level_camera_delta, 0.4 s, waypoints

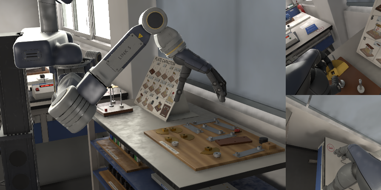R 135 292 1131, 0 100 0, 100 0 -4, 96, tips 15 -12 123, 21 106 124, 4 106 125, -13 107 122, -28 104 102. L -202 521 2306, 30 95 5, 9 2 -100, 9, tips 18 -30 107, 18 -62 109, 7 -45 62, -10 -43 56, -22 -42 50. Base. Camera 651, -1 24 97, 100 5 0

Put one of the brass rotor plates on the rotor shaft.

R500500500t500500500 L500534500500500500491t500494497i501508496m500500500r500500500l500500500 B500500500
